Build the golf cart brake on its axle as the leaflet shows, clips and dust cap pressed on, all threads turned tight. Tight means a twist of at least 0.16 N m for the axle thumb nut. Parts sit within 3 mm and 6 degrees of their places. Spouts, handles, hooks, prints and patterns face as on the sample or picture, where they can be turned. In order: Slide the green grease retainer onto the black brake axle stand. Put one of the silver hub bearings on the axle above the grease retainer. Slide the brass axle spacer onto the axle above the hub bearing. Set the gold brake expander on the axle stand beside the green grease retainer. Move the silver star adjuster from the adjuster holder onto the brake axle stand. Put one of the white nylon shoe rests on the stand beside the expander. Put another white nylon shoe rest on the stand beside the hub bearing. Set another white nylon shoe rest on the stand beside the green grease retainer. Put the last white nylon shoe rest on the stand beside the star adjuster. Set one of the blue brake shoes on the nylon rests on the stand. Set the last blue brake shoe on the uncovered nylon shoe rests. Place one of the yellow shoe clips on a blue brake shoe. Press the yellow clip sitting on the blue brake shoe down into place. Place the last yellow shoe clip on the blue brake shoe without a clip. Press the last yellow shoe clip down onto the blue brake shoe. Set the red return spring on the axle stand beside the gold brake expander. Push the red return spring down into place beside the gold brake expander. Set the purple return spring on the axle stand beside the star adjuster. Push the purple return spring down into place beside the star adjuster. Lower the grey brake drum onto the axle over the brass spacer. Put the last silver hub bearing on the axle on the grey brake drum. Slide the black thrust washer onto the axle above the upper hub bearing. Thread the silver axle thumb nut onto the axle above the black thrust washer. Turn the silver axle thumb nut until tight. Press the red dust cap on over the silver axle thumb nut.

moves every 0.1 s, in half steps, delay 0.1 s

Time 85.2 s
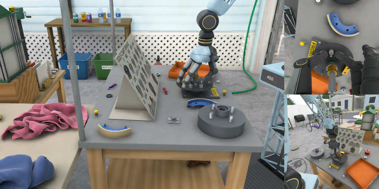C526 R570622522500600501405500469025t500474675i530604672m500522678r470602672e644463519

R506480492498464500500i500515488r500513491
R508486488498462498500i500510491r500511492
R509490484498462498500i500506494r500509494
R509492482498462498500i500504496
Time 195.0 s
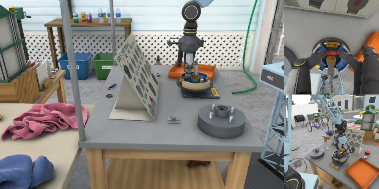C526 R555616535500600500504500600043t500467676i530600675m500534678r470601674e636466521

R498516496
R498512498
hold
hold
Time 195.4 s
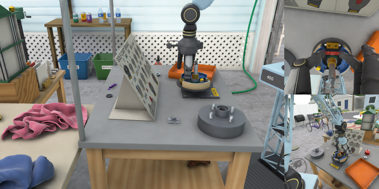C526 R555618535501600500506500600043t500467676i530600675m500534677r470601674e634466520

Rt500505499m500493499
Rt500501500m500500501
Rt500499500m500501500
Rt500499500
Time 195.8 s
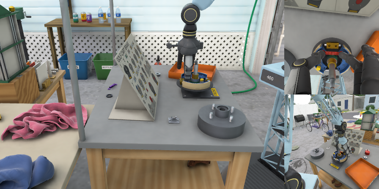C526 R555618535501600500506500600045t500466676i530600675m500535677r470601674e634466520

Rt500498500m500502500
Rt500498500
Rt500497500m500504501
Rm500505501
hold
Rm500505501
R500500502m500505501
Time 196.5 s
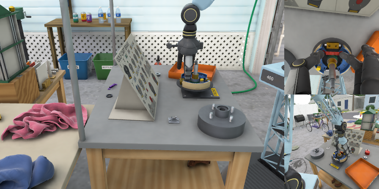C526 R555618534501600500506500600049t500464676i530600675m500536677r470601674e634466520

R502492502t500499500
R502484504500498500500m500505501
R502480506t500497500i500508495m500500501r500508495
R500484506500498500500i500514491m500497500r500514491
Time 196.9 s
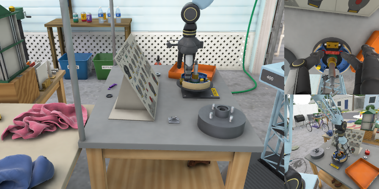C526 R555616535501600500505500600055t500463676i530600675m500541678r470601674e636466520

R500492502i500519487m500496500r500518487
Rr500514490
Ri500512491m500498500r500511491
Rt500504500i500508493m500497500r500508494
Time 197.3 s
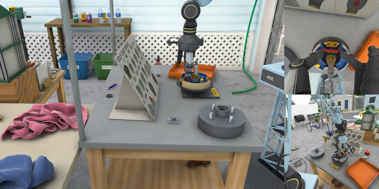C526 R555615535501600500504500600054t500461676i530618663m500538678r470618662e637465521

Rt500506500m500495500
Rm500495500
Rt500506500m500495500
Rt500506500m500495500
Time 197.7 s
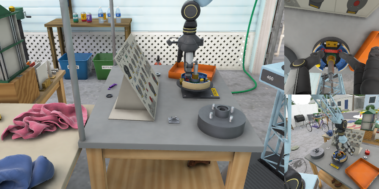C526 R555615535501600500504500600044t500465676i530620661m500533678r470625657e637465521

Rt500506500m500495500
Rt500506500m500495500
Rt500506500m500495500
Rt500506500m500495500
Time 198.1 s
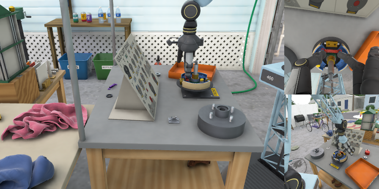C526 R555615535501600500504500600032t500472676i530620661m500528678r470625657e637465521

Rt500506500m500495500
Rt500506500m500495500
Rt500506500m500495500
Rt500506500m500495500
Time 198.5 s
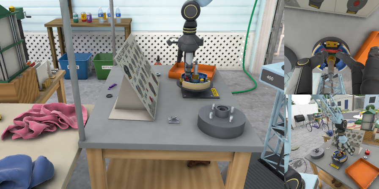C526 R555615535501600500504500600020t500478676i530620661m500522678r470625657e637465521

Rt500506500m500495500
Rt500506500m500495500
Rt500506500m500495500
Rt500506500m500495500
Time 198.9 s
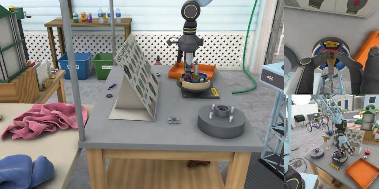C526 R555615535501600500504500600008t500485676i530620661m500516678r470625657e637465521

Rt500506500m500495500
Rm500495500
Rm500495500
Rm500495500
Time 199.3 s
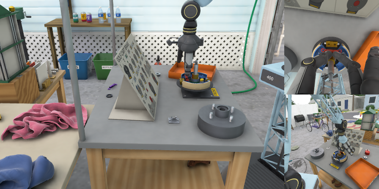C526 R555615535501600500504500600000t500490676i530620661m500511679r470625657e637465521

Rt500509496i500503497m500487494r500498502
Rt500505498i500495504m500493497r500493506
Rt500503498i500497502m500496498r500493506
Rt500503498m500495498r500494505
R500504500m500495498r500496503
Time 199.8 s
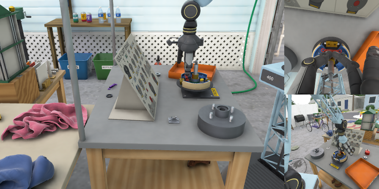C526 R555615535501600500504500600000t500491676i530613667m500510678r470619662e637465521

R498512502498498500500m500496498r500497502
R498518502t500503499r500497502
R500520500r500497502
R500520498t500502499r500496503
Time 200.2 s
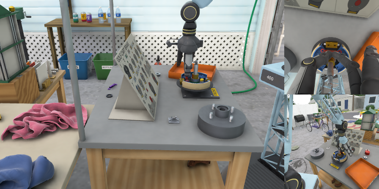C526 R555617536501600499503501600000t500490676i530611668m500509677r470615665e634466521

R500526498r500496503
R500532498500500500500t500508496i500506495m500488496r500498501
R502536500t500520489i500506496m500470484r500499501
R502538500t500531481i500503497m500455469r500497502
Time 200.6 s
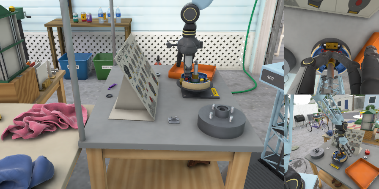C526 R555618535500600499503501600000t500492674i530611668m500509676r470611668e633466521

Rt500532480i500501500m500453466r500493504
Rt500531481i500498501m500453467r500494504
Rt500531482i500498501r500493504
Rt500495503i500514488m500503503r500519486
